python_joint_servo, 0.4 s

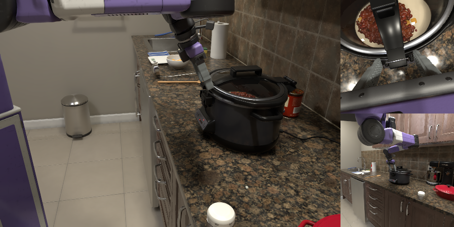R joints -31 93 -101 109 -115 82 -81, 465 550 206, 29 30 -91, 71 -70 0, 72. Torso joints 589. Camera 891 -286 534, -51 74 -43, 82 57 1
arm.servo_j([-0.540, 1.628, -1.755, 1.911, -2.015, 1.431, -1.411])
arm.gripper.move(0.072)
torso.move(0.589)

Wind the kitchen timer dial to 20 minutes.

arm.servo_j([-0.491, 1.676, -1.692, 1.979, -1.940, 1.467, -1.416])
arm.gripper.move(0.076)
